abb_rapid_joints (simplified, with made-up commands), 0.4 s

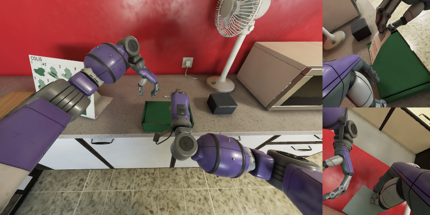R joints 55 35 -76 126 -53 -82 88, 492 -54 1072, 88 3 -47, 47 -9 88, 0, tips 15 43 124, 20 54 125, 5 54 125, -13 49 120. L joints 91 16 -57 56 80 -92 -46, 569 71 1033, -12 23 -97, -13 96 24, 40, tips 15 -19 124, 21 -74 125, 4 -74 125, -12 -75 122. Torso joints 492. Base. Head 0 46. Camera 133 0 1386, 69 0 -72, 0 -100 0
T_ROB_R: MoveAbsJ [54.8,34.9,-75.9,125.8,-52.9,-82.4,88.2], v10, fine, tool0;
T_ROB_R: g_MoveTo 0.0;
T_ROB_R: Set_thumb [15.0,43.4,123.9];
T_ROB_R: Set_index [20.5,54.2,124.9];
T_ROB_R: Set_middle [4.7,54.2,124.6];
T_ROB_R: Set_ring [-12.6,49.5,120.3];
T_ROB_L: MoveAbsJ [91.3,16.3,-56.5,56.3,80.5,-91.6,-45.9], v10, fine, tool0;
T_ROB_L: g_MoveTo 40.2;
T_ROB_L: Set_thumb [15.2,-19.0,124.1];
T_ROB_L: Set_index [21.0,-74.2,124.9];
T_ROB_L: Set_middle [4.3,-74.2,124.9];
T_ROB_L: Set_ring [-12.4,-75.3,121.7];
Set_torso [492.0];
Set_base [0.0,0.0,0.0];
Set_head [-0.1,46.1];

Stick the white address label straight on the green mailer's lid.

T_ROB_R: MoveAbsJ [52.0,34.5,-78.9,120.6,-58.2,-81.5,94.1], v150, fine, tool0;
T_ROB_R: Set_thumb [16.1,53.5,120.3];
T_ROB_R: Set_index [20.0,45.4,121.2];
T_ROB_R: Set_middle [4.8,49.5,122.1];
T_ROB_L: g_MoveTo 39.7;
T_ROB_L: Set_thumb [15.4,-19.0,124.0];
T_ROB_L: Set_index [21.0,-74.3,124.9];
T_ROB_L: Set_middle [4.3,-74.1,124.9];
T_ROB_L: Set_ring [-12.4,-74.5,121.7];
Set_base [0.0,0.1,0.0];
